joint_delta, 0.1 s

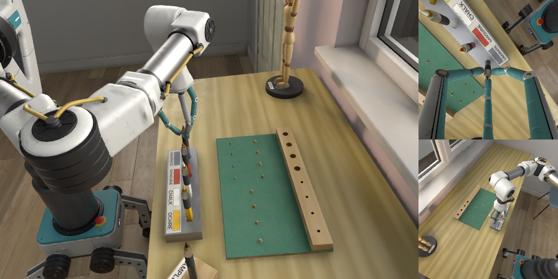R joints 89 51 -80 111 -93 96 133, 470 -162 866, 0 0 -100, -29 96 0, 17, tips 0 -17 198, 11 8 198, -13 7 198. Torso joints 265. Base. Camera 499 -843 1411, 4 76 -65, 99 -12 -8

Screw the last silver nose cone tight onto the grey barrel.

R504499491501500496115499t500501500i500500500m500500500 T501
